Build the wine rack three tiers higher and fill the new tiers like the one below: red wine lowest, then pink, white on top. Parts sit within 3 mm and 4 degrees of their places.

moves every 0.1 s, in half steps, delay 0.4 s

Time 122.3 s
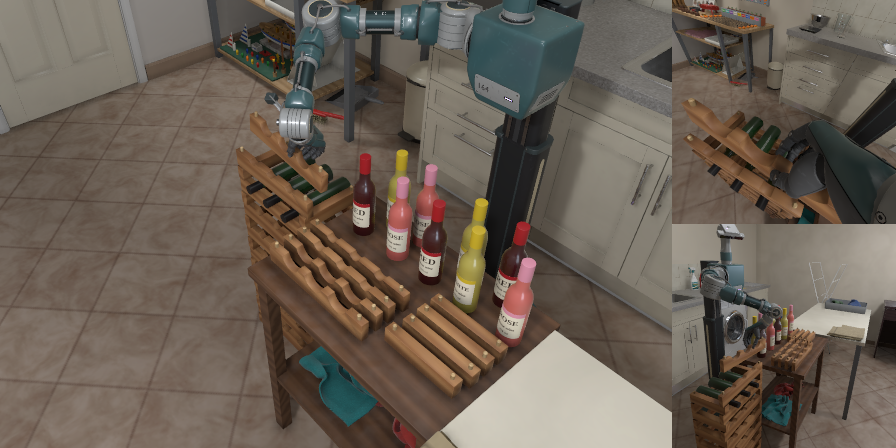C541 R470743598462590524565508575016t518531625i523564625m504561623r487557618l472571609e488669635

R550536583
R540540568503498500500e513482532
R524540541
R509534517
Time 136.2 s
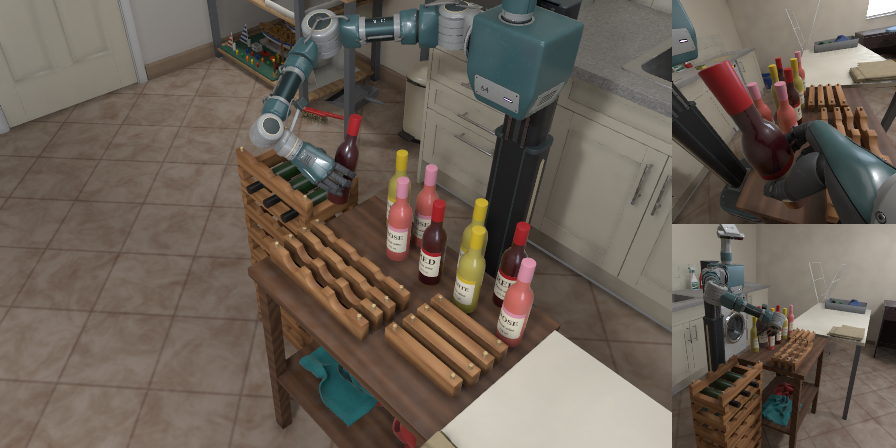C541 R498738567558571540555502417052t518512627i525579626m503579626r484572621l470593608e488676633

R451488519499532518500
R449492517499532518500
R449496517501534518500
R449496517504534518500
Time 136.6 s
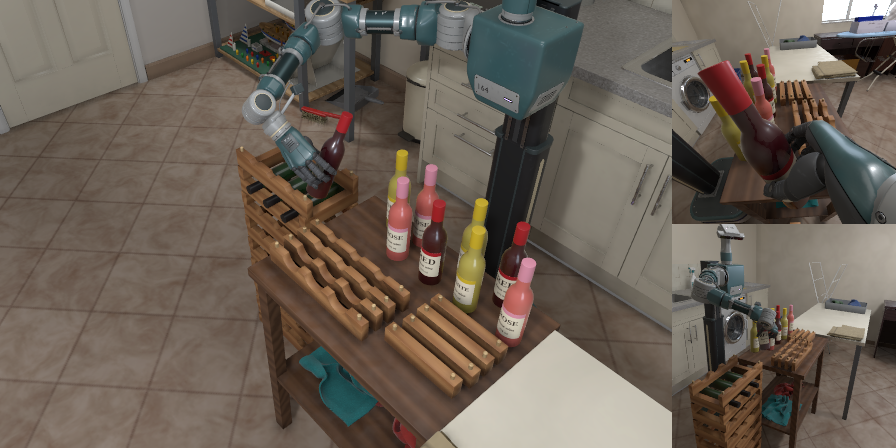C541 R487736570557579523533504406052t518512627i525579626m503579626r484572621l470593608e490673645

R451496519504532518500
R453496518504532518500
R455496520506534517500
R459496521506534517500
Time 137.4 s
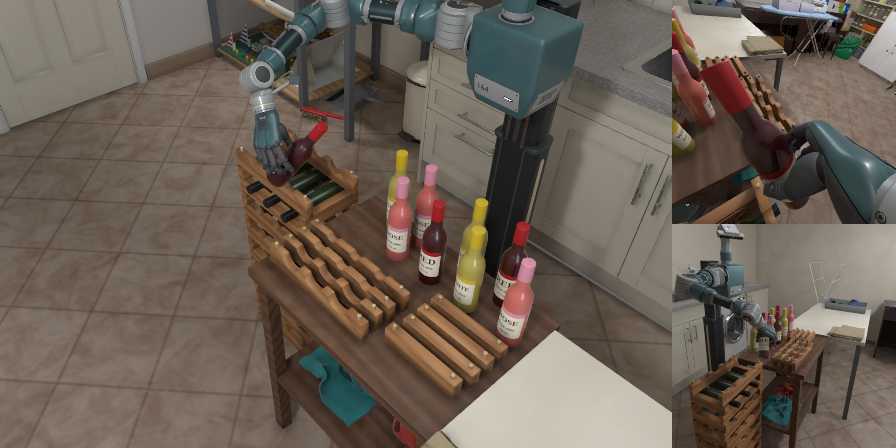C541 R464736578540592502481511402052t519513627i525580626m503579626r484572621l470593608e496668662

R475496528510532516500
R476496530510534513500
R480498531510534513500
R483496531511534514500
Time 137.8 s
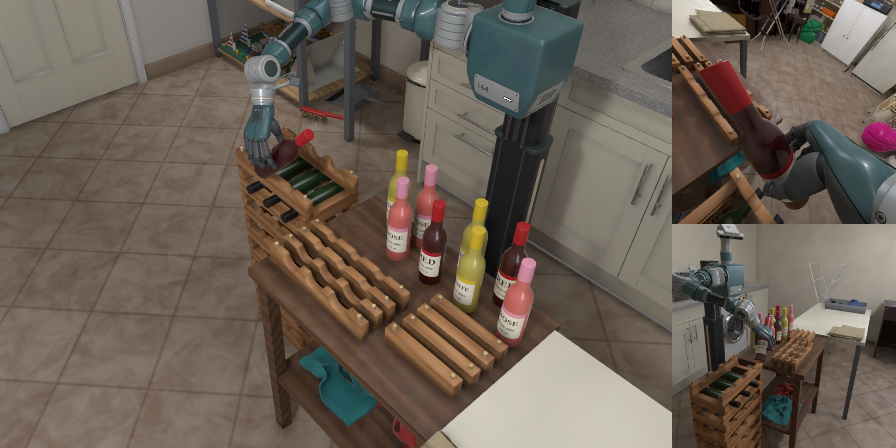C541 R455737583529596499456512411052t519513627i525580626m503579626r484572620l470593608e499667668

R487496533513534513500
R492496534511536511500
R493498535511536511500
R496498538513534510500
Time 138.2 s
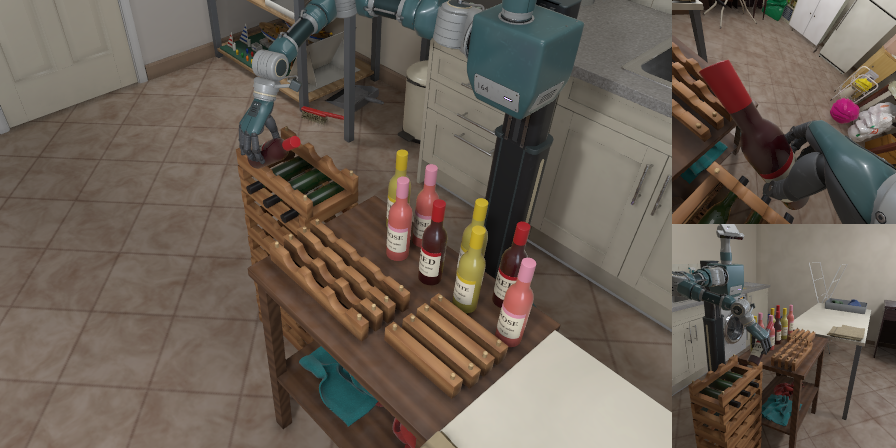C541 R449737590519598501434513426052t519513627i525580626m503579626r484571620l470593608e502666673

R499496538514534508500
R502496538514534508500
R504496541514534508500
R507498544514534508500
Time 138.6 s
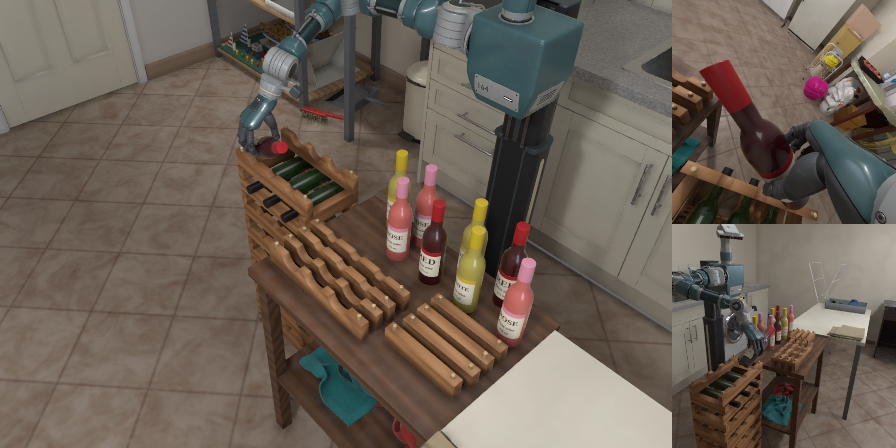C541 R447738598511599506416512447052t520513627i525580626m503579626r484571620l470593608e505666676

R510498547514534508500
R513498547514534506500
R516498547516534504500
R516498547516534504500
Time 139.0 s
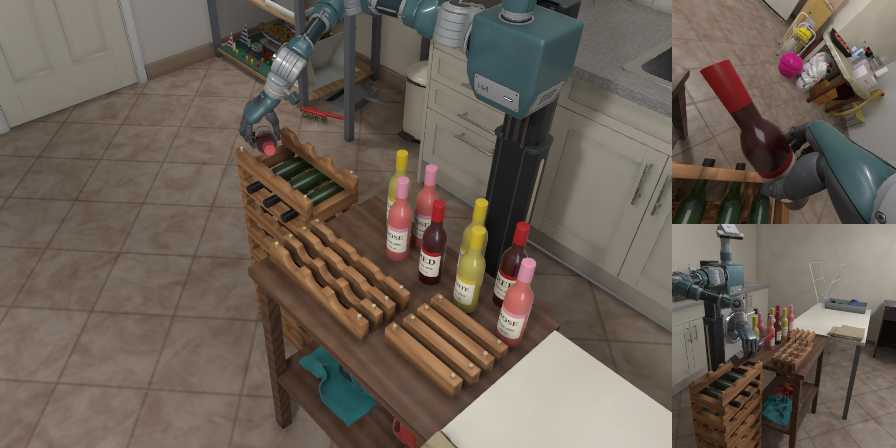C541 R446739607508599514405511472052t520513627i525580626m503579626r484571620l470593608e506667678

R516500547516534504500
R516502547517534503500
R516504547517534500500
R516506547517534500500
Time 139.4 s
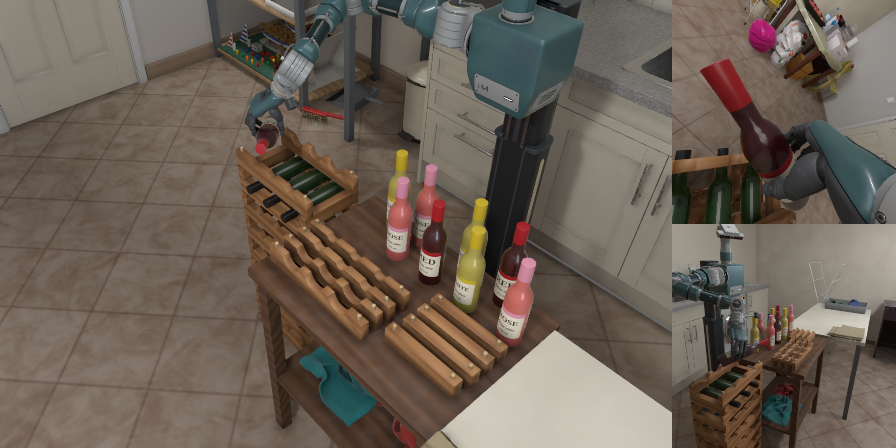C541 R449739618508597523400509498052t521513627i525580626m503579626r484571620l470593608e507667679

R516508547517534500500
R514510545516534499500
R513514544516534496500
R514520542516534496500
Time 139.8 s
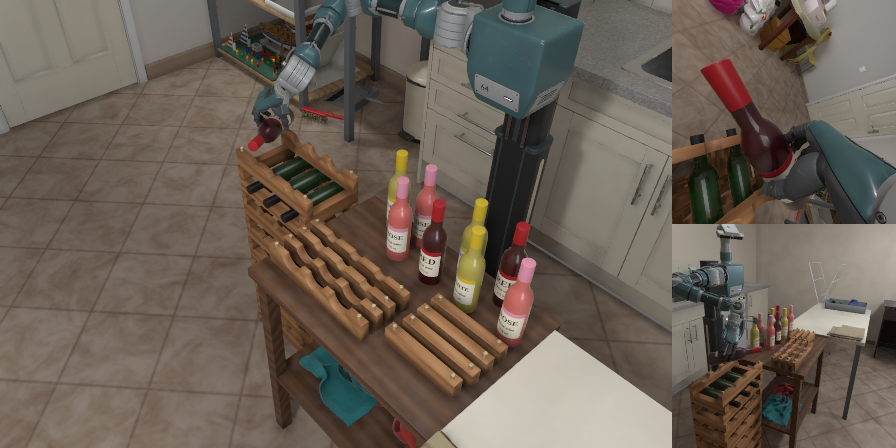C541 R452741629514594532403506525052t521513627i525580626m503579626r484571620l470593608e507668679

R513526538516534496500
R511532537516532493500
R510540530513530493500
R507546521511526494500e470496453
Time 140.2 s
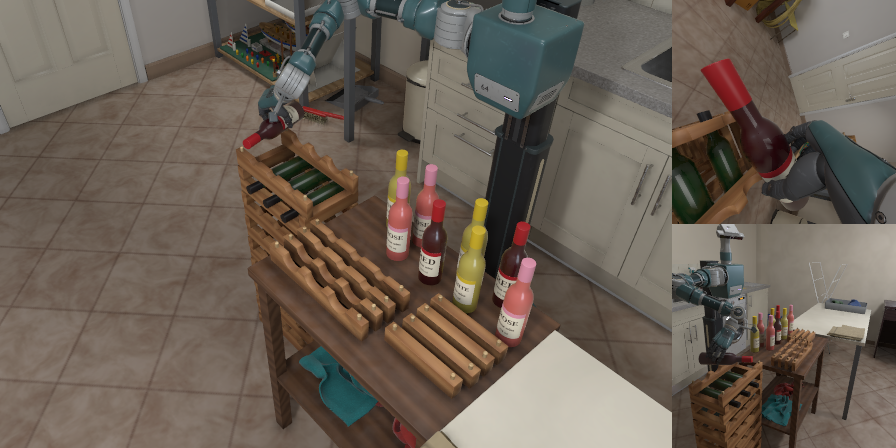C541 R455745639525589538413503549052t521513627i525580626m503579626r484571620l470593608e505668676

R506544511507518496500e474504455
R500534503504510499500e484512470
R504520501
R503502500
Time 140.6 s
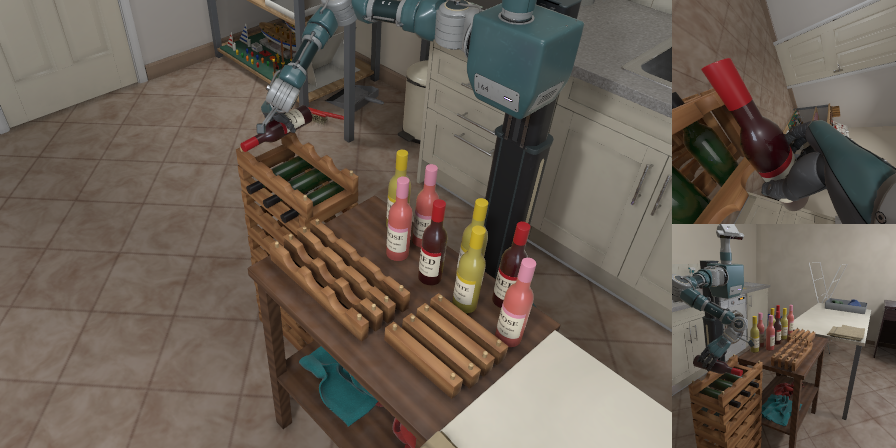C541 R457754647539584539427501569052t522513627i525580626m503579626r484570620l470593608e501671670

hold
hold
hold
R504506499496496504500
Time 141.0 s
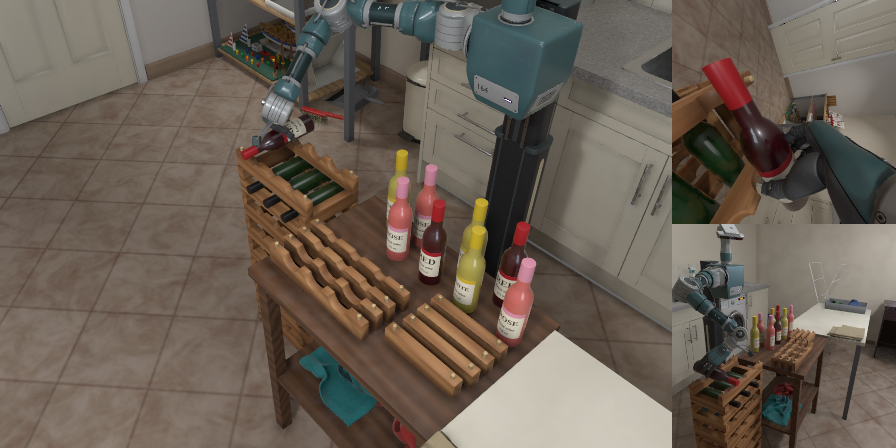C541 R457761648543581539432500574052t522513627i525580627m503579626r484570620l470593608e497672664

R504518499492494509500
R506528500493494510500
R506528500496496507500
R503524500497498503500
R501514499
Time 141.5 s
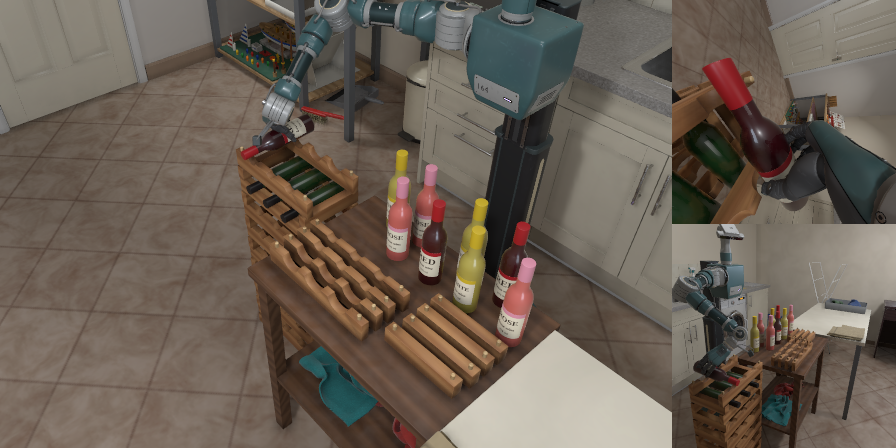C541 R457762647541582538431501573052t522513627i525580627m503579626r484570620l470593608e497672664

R501508499499500501500
R501502499e501512501
R503498500
hold
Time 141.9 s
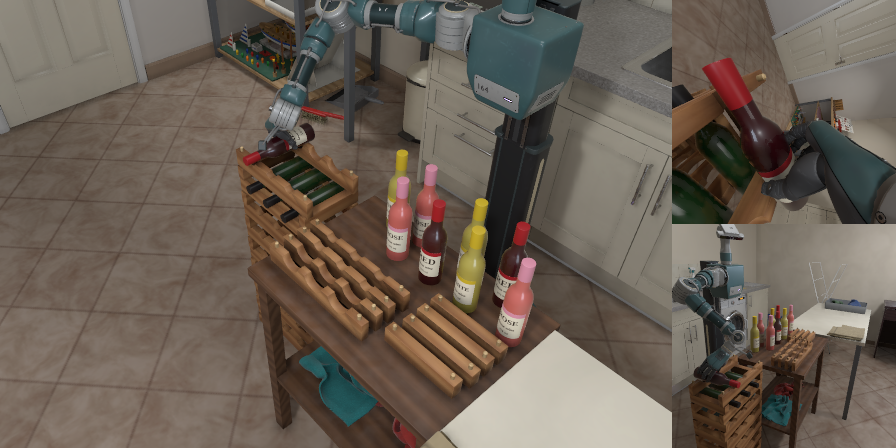C541 R458769648536586537429500571052t522513627i525580627m503579626r484570620l470593608e498674664

hold
hold
hold
Rt495498498i501510500m500513500r499513500l502498501
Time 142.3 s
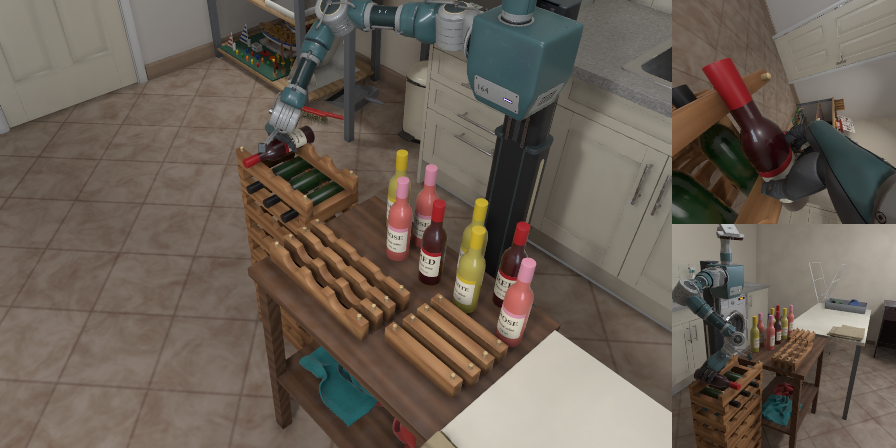C541 R458771648536586536429500571052t522513627i525580627m503579626r484570620l470593608e498676664

Rt496493496i501515499m500514500r500515501
Ri501517498m500514500r500516502
R503500500i500507499m500506500r499515500
R503502500i498496500m500498499r501507499
Ri496492500m501495499r502501500
Rr503497501
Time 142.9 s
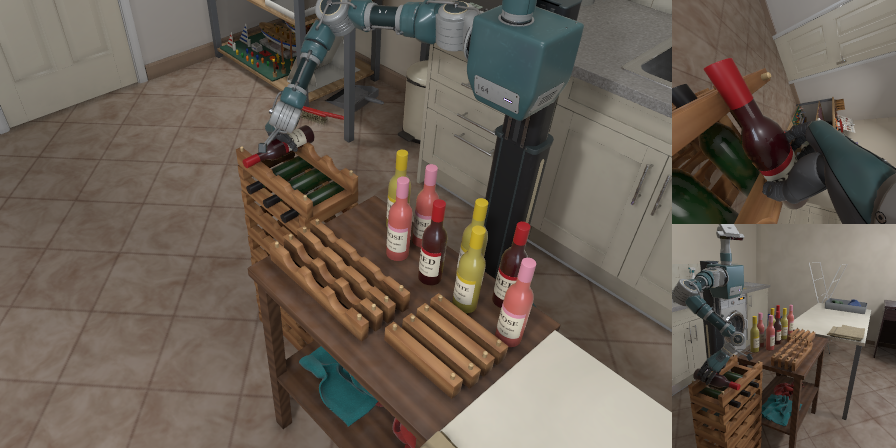C541 R458771647536586536429500571061t519512625i526588627m503588626r484579621l471592608e498676664

Ri497497500
Rm500499500r502499500
hold
hold
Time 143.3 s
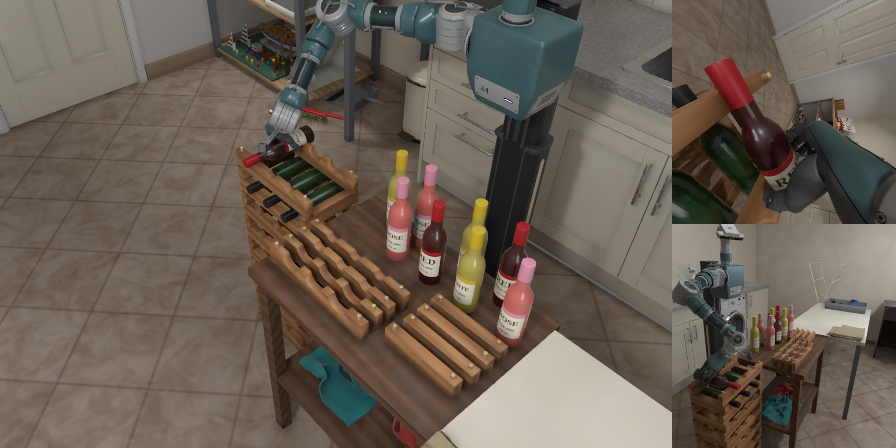C541 R458771647536586536429500571070t518506623i524591626m503591625r485591621l472591609e498676664

R504474499t497497501i500503500m500502500r500503500l500502499
R504450499
R506442497497494503500m500502500
R507444496494488506500
R508444491490480507500
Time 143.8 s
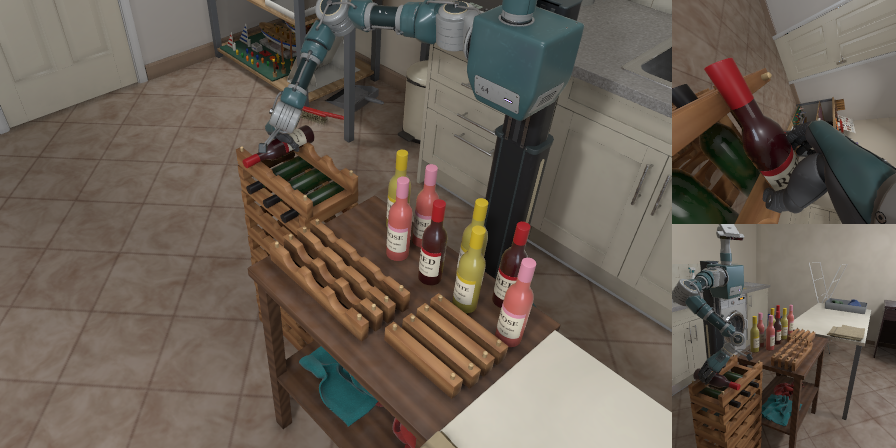C541 R458771647536586536429500571067t518506623i521588626m504589625r488589621l472591609e498676664

R510442484487472510500
R511440477484468510500
R514444472484468510500
R515448465483468509500
